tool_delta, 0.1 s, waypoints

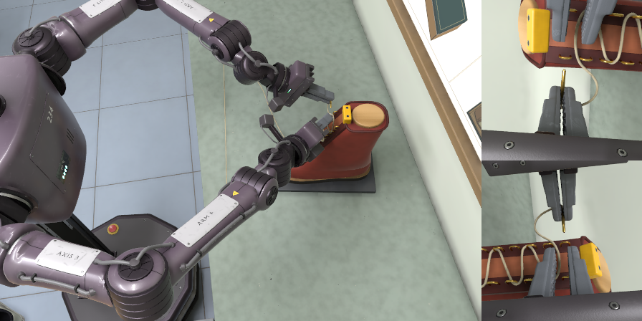R 131 843 599, 59 30 75, 49 -87 -3, 12. L 145 844 672, 87 48 -7, -48 87 3, 3. Base. Camera 1103, -7 86 51, 100 8 0

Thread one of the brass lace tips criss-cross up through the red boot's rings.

R500500502500500500500 L500501500500501499497 B500500500
